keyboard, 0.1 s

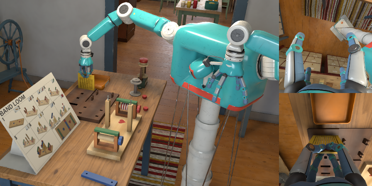R -276 801 1755, 0 100 0, 50 0 -86, 5, tips 0 -9 121, 10 0 122, 0 10 122, -9 0 122. L 333 480 975, 0 100 0, -68 0 73, 126, tips 0 73 123, 73 0 123, 0 -73 123, -73 0 123. Base. Camera 915, 3 46 89, 100 -6 0

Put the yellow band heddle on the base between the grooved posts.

R> d1 r7 s1 x5 thumb 0 1 -1 index -2 0 -3 middle 0 -1 -2 ring 2 0 -2
